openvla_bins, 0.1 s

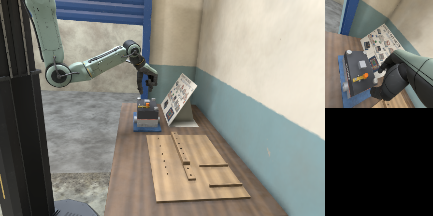R -91 -100 1220, -4 94 35, 65 -24 72, 32, tips 19 21 148, 20 91 150, 8 53 89, -13 49 80. Base. Camera 1343, 7 -94 -32

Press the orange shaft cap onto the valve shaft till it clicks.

done
